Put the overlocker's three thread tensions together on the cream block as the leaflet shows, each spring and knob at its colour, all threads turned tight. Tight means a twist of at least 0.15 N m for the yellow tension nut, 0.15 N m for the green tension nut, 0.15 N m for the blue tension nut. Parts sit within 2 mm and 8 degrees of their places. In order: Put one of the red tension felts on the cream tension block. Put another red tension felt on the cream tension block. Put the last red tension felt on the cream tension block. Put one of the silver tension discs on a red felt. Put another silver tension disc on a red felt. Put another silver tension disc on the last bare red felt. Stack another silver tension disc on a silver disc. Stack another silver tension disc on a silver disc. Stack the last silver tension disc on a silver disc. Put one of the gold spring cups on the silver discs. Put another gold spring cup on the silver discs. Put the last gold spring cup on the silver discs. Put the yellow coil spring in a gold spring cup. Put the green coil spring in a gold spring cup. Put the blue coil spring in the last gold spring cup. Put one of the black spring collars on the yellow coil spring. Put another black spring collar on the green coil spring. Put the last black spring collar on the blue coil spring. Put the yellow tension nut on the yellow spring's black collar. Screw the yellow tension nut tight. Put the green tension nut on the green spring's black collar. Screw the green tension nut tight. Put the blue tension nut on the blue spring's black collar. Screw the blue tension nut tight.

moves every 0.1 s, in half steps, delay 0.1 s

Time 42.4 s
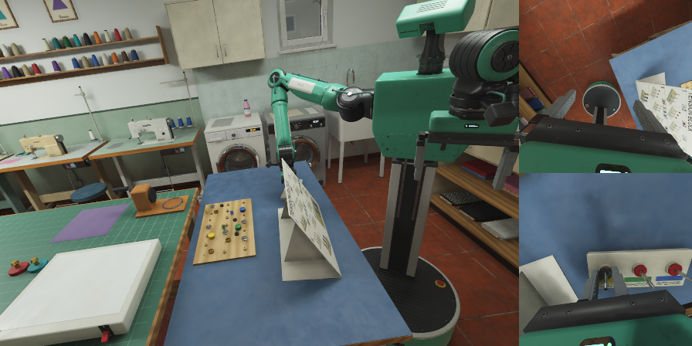C525 R517664523500600501519499598024e523535580 L584565353501600501414500551110e676522352

R503498501500500500511
hold
hold
hold
R503490501
R503470501
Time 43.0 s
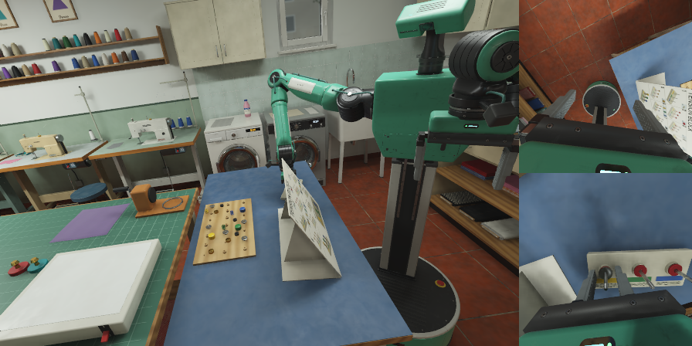C525 R517664523500600501519499598035e523534580 L584564353501600501414500551110e676522352

R503450501
R503436501
R489436501500498500500e538464517
R460448500500494500500
R423472495500490500500
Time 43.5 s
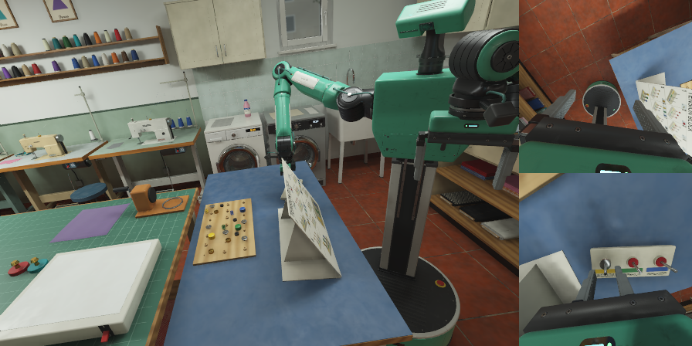C525 R514649523500600501517499599035e532525584 L584564353500600501414500551110e676522352

R392494486500486500500
R377508471500484500500e447546476
R375514454500484500500e436562468
R385516438500484500500e432570459
R398518420499482503500e429576449
